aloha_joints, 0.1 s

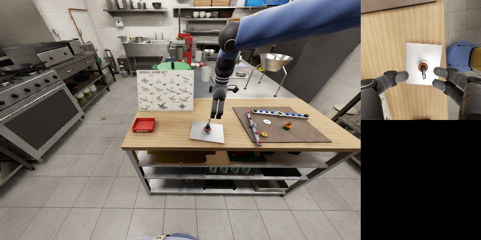R joints 127 30 -119 114 -69 25 -5, 693 -119 1006, 0 0 -100, -100 8 0, 53, tips 0 -38 162, 15 37 164, -15 37 164. Torso joints 585. Base. Camera 140 6 1410, 75 9 -65, 12 -99 0
[2.217, 0.515, -2.075, 1.982, -1.209, 0.436, -0.089, 0.35, 0.000, -0.038, 0.162, 0.015, 0.037, 0.164, -0.015, 0.037, 0.164, 0.585, 0.000, 0.000, 0.000]

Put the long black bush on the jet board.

[2.210, 0.499, -2.051, 1.992, -1.203, 0.442, -0.054, 0.35, 0.000, -0.039, 0.163, 0.015, 0.037, 0.164, -0.015, 0.037, 0.164, 0.585, 0.000, 0.000, 0.000]
